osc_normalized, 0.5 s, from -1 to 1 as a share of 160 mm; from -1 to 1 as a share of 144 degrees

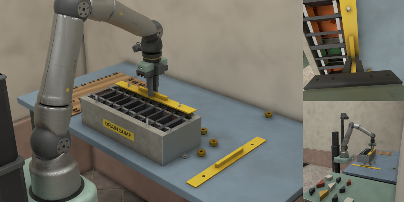R 495 47 135, 0 -1 -100, 100 0 0, 12. Base. Camera -528 -1010 777, 63 65 -42, 72 -70 -2

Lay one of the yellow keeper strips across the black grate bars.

[0.001, 0.000, -0.075, 0.000, 0.000, 0.000, 0.48, 0.000, 0.000, 0.000]
